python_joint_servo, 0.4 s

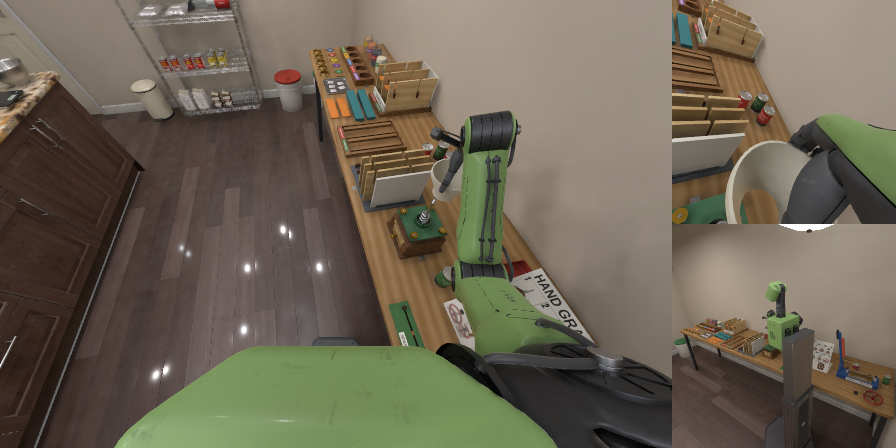R joints 32 21 109 -110 30, 563 -318 354, 0 0 -100, 81 -59 0, 96, tips 16 -20 119, 21 111 121, 4 110 123, -12 106 122. Torso joints 921. Base. Head 0 58. Camera 123 0 802, 53 0 -85, 0 -100 0
arm.servo_j([0.560, 0.366, 1.904, -1.915, 0.526])
arm.gripper.move(0.096)
arm.move_thumb(0.016, -0.020, 0.119)
arm.move_index(0.021, 0.111, 0.121)
arm.move_middle(0.004, 0.110, 0.123)
arm.move_ring(-0.012, 0.106, 0.122)
torso.move(0.921)
base.move(0.000, 0.000, 0.000)
head.move(0.000, 1.011)

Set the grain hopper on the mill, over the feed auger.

arm.servo_j([0.559, 0.368, 1.908, -1.917, 0.527])
arm.move_thumb(0.014, -0.013, 0.121)
arm.move_index(0.021, 0.102, 0.125)
arm.move_middle(0.005, 0.103, 0.124)
arm.move_ring(-0.011, 0.103, 0.123)
base.move(-0.001, 0.000, 0.001)
